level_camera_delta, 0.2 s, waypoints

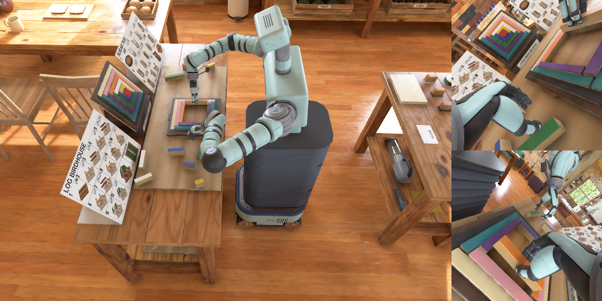R -165 1169 1207, 0 100 -1, -2 -1 -100, 14, tips 13 27 104, 18 54 105, 3 54 105. L -141 1170 944, -2 100 1, 96 2 -27, 35, tips 13 -16 104, 18 -63 106, 4 -63 105. Base. Camera 2048, -1 80 60, 100 1 0

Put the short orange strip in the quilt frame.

R500500500500500500486t502518494i499490497m501492497 L515514471499504498501t500501500m500500500 B500500500
